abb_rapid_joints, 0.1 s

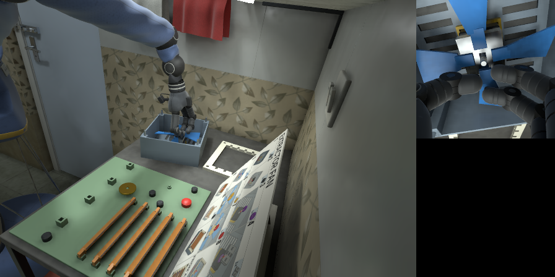R joints -16 120 7 114 -66 11 98, 628 -643 72, 14 -14 -98, 89 46 6, 4, tips 0 -16 159, 15 15 161, -15 7 159. Torso joints 533. Base. Camera 142 -1279 521, 60 62 -50, 76 -65 11
MoveAbsJ [-15.9,120.3,7.4,113.7,-65.8,10.6,97.8], vmax, fine, tool0;
g_MoveTo 4.0;
Set_thumb [0.0,-15.6,158.9];
Set_index [15.2,15.2,160.9];
Set_middle [-15.2,6.7,158.8];
Set_torso [532.8];
Set_base [0.0,0.0,0.0];

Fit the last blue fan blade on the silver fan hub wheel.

MoveAbsJ [-15.2,119.1,6.9,114.1,-65.4,9.7,98.0], vmax, fine, tool0;
g_MoveTo 0.0;
Set_thumb [0.0,-12.1,157.1];
Set_index [15.2,9.0,158.0];
Set_middle [-15.2,7.4,158.9];
Set_base [0.1,0.0,0.0];
